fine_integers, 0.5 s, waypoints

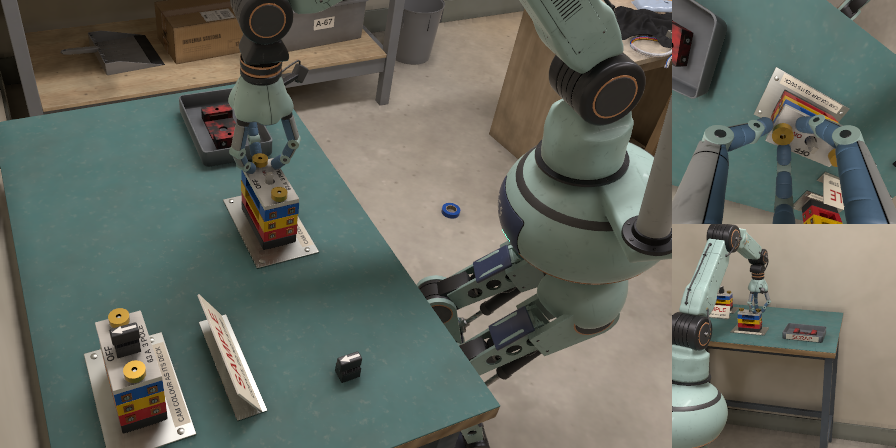R 521 125 112, -1 0 -100, -34 94 1, 31, tips 0 -23 146, 21 12 147, -20 11 146. Camera 505 1014 796, -9 -73 -68, -100 5 9
52067,12527,11177,5407,-30860,-70,3070,0,-2305,14650,2088,1186,14675,-1991,1148,14643

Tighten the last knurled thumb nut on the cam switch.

52071,12548,11178,21178,-23182,-127,3033,0,-2275,14648,2065,1176,14631,-2014,1138,14637
